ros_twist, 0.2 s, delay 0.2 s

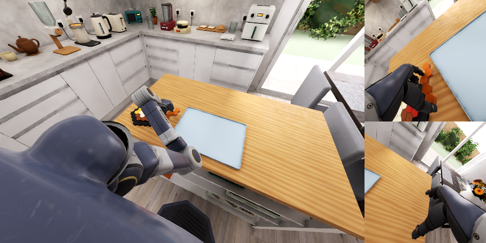R 514 -269 1156, 0 0 -100, 100 0 0, 96, tips 15 -12 123, 21 106 124, 4 106 125, -13 107 122, -28 104 102. L 430 383 930, 0 -3 -100, -99 -16 0, 58, tips 15 3 124, 15 -95 125, 6 -45 63, -10 -42 56, -22 -42 51. Base. Head 35 50. Camera 97 44 1435, 53 38 -76, 58 -82 0

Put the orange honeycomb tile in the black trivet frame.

right_twist: {linear: {x: 0.000, y: 0.002, z: 0.001}, angular: {x: 0.00, y: 0.00, z: 0.00}}
right_gripper: {position: 0.096}
right_thumb: {thumb_x: 0.000, thumb_y: 0.000, thumb_z: 0.000}
right_index: {index_x: 0.000, index_y: 0.000, index_z: 0.000}
right_middle: {middle_x: 0.000, middle_y: 0.000, middle_z: 0.000}
right_ring: {ring_x: 0.000, ring_y: 0.000, ring_z: 0.000}
right_little: {little_x: 0.000, little_y: 0.000, little_z: 0.000}
left_twist: {linear: {x: 0.012, y: 0.153, z: -0.004}, angular: {x: -0.01, y: 0.02, z: -0.95}}
left_gripper: {position: 0.043}
left_thumb: {thumb_x: 0.000, thumb_y: 0.000, thumb_z: 0.000}
left_index: {index_x: 0.000, index_y: 0.000, index_z: 0.000}
left_middle: {middle_x: 0.000, middle_y: 0.000, middle_z: 0.000}
left_ring: {ring_x: 0.000, ring_y: 0.000, ring_z: 0.000}
left_little: {little_x: 0.000, little_y: 0.000, little_z: 0.000}
cmd_vel: {linear: {x: 0.000, y: 0.000}, angular: {z: 0.00}}
head: {pan: 0.00, tilt: 0.00}
